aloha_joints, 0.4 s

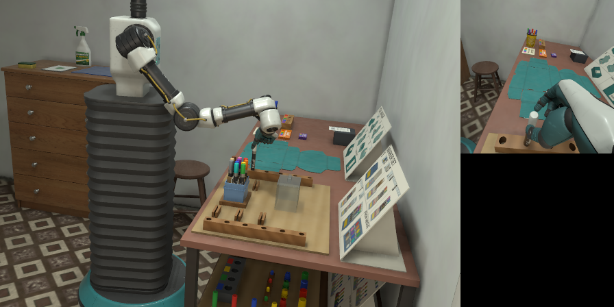R joints 34 1 74 56 -103 -42, 496 -61 159, -36 34 -87, 42 89 17, 15, tips 15 26 124, 15 68 125, 6 43 74, -10 40 66, -22 39 59. Torso joints 455. Base. Camera 411 -1879 731, -1 95 -32, 100 3 7
[0.596, 0.014, 1.287, 0.982, -1.792, -0.732, 0.16, 0.015, 0.026, 0.124, 0.015, 0.068, 0.125, 0.006, 0.043, 0.074, -0.010, 0.040, 0.066, -0.022, 0.039, 0.059, 0.455, 0.000, 0.000, 0.000]

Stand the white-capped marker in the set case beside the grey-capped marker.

[0.596, 0.012, 1.289, 0.980, -1.792, -0.731, 0.07, 0.015, 0.032, 0.124, 0.016, 0.061, 0.125, 0.006, 0.043, 0.075, -0.010, 0.040, 0.066, -0.021, 0.039, 0.059, 0.455, 0.000, 0.000, 0.000]
